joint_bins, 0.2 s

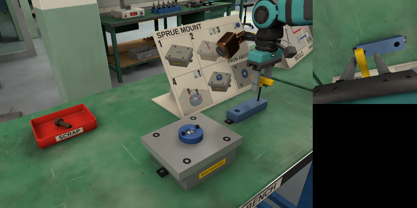R joints 25 3 99 0 78 -6, 625 -266 86, 0 0 -100, 33 94 0, 46. Camera 457 479 422, 56 -68 -48, -79 -60 -7

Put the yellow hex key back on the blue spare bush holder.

128 127 121 128 136 128 107
